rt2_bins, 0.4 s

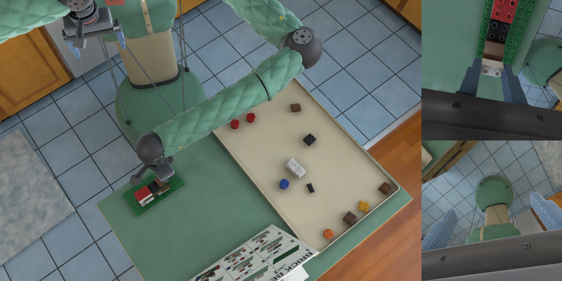R 490 -83 449, 0 0 -100, 0 -100 0, 110. L 751 -8 119, 0 0 -100, -92 -40 0, 31. Camera 1204 79 1335, -40 7 -91, 22 97 -3

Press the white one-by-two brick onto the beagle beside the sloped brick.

0 128 128 128 128 128 128 0 129 126 124 128 128 126 252
